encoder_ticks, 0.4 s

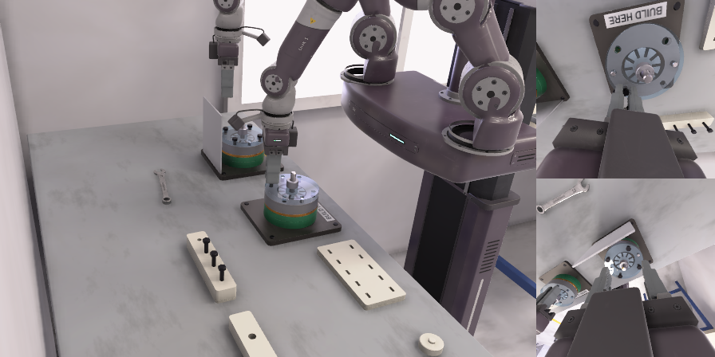R joints 33 15 22 110 0 33 -14, 348 -379 1053, 0 0 -100, -33 -94 0, 56. L joints -44 32 33 88 -1 27 -156, 347 -88 949, 1 0 -100, 34 94 0, 12. Torso joints 802. Base. Camera 829 889 1527, -38 -79 -47, -91 41 6
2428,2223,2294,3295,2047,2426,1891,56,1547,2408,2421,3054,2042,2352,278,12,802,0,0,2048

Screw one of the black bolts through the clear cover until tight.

2427,2223,2294,3296,2047,2426,1891,56,1547,2406,2424,3057,2042,2343,148,27,802,0,0,2048
